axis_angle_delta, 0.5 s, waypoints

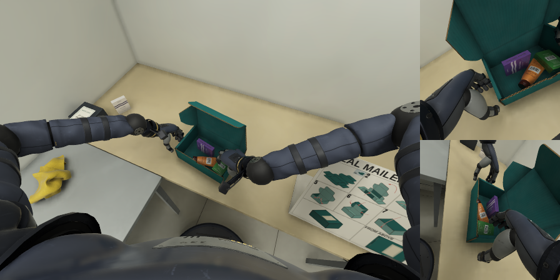R 378 -25 95, 0 0 -100, 78 63 0, 78, tips 14 0 125, 21 93 125, 4 93 125, -13 94 122, -27 94 107. L 484 202 62, -20 -19 -96, -89 44 10, 47, tips 15 -16 124, 21 -77 125, 4 -78 126, -12 -79 121, -27 -80 109. Base. Head 7 58. Camera 118 8 719, 53 7 -85, 12 -99 0

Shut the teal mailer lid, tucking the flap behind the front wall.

right position: 0.3 -0.1 -4.8; rotation: 0.43 -0.70 -0.58 0.2; gripper: 7.8; thumb: 0.0 0.0 0.0; index: 0.0 -0.1 0.0; middle: 0.0 0.0 0.0; ring: 0.0 -0.1 0.0; little: 0.0 0.0 0.0
left position: 0.0 0.1 0.0; gripper: 4.7; thumb: 0.0 0.0 0.0; index: 0.0 0.0 0.0; ring: 0.0 0.0 0.0; little: 0.0 0.0 0.0
base: 0.0 0.0 0.0
